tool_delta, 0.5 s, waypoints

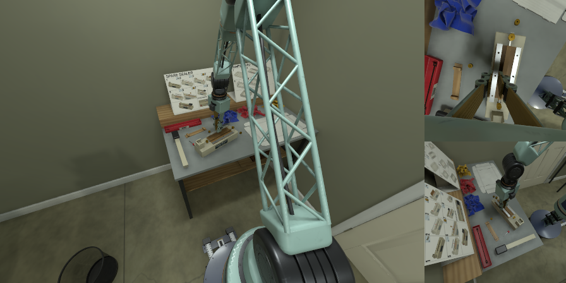R 40 678 803, 0 100 0, 61 0 -79, 15. Camera 792, 0 71 70, 100 0 0

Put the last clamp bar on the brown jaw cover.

R500500507500500500493
